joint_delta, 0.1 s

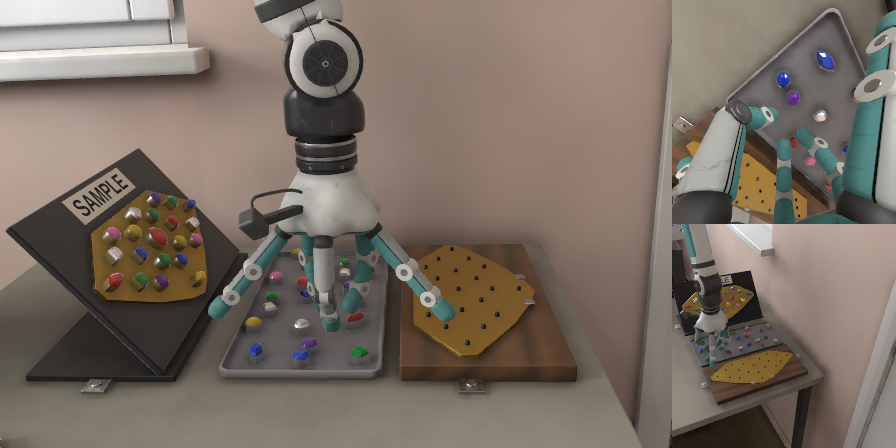R joints -10 53 106 0 20 -76, 538 85 786, 0 0 -100, 6 100 0, 30, tips 0 -23 146, 113 -37 129, 13 18 147, -13 18 147, -113 -37 129. Torso joints 758. Base. Camera 598 -587 1100, -8 95 -31, 100 6 -5

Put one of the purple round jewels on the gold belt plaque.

R501498505498498460501t500500500i500500500m500500499r500500499l500500500 B500500500
